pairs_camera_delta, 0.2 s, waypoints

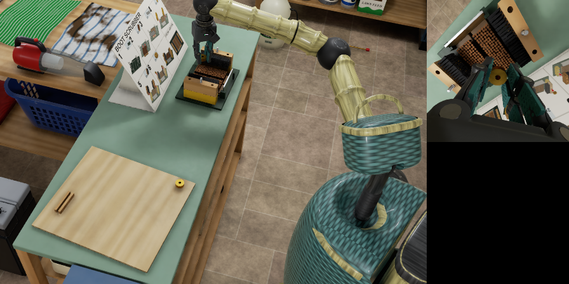R -40 -328 1973, -6 66 74, -95 19 -24, 26. Camera 1417, 5 -66 -75

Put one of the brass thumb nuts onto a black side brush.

position x=+24 y=-37 z=+34 rotation rx=+0.4 ry=+1.1 rz=+1.0 grip=-25
